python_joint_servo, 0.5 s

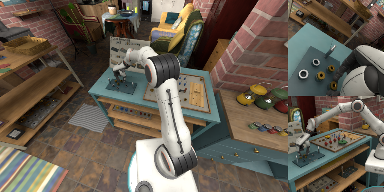R joints -15 34 82 26 49 -81, 707 293 41, 0 1 -100, 50 86 1, 16, tips 22 40 177, 22 92 178, 9 63 96, -14 60 85, -31 57 78. Torso joints 434. Base. Head -6 51. Camera 18 150 645, 62 -6 -78, -10 -100 0
arm.servo_j([-0.270, 0.596, 1.425, 0.453, 0.862, -1.422])
arm.gripper.move(0.016)
arm.move_thumb(0.022, 0.040, 0.177)
arm.move_index(0.022, 0.092, 0.178)
arm.move_middle(0.009, 0.063, 0.096)
arm.move_ring(-0.014, 0.060, 0.085)
arm.move_little(-0.031, 0.057, 0.078)
torso.move(0.434)
base.move(0.000, 0.000, 0.000)
head.move(-0.100, 0.896)

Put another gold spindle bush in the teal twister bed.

arm.servo_j([-0.270, 0.587, 1.419, 0.440, 0.874, -1.413])
arm.gripper.move(0.021)
arm.move_thumb(0.022, 0.034, 0.177)
arm.move_index(0.022, 0.098, 0.178)
arm.move_middle(0.009, 0.063, 0.101)
arm.move_ring(-0.014, 0.057, 0.093)
arm.move_little(-0.030, 0.055, 0.085)
head.move(-0.101, 0.895)
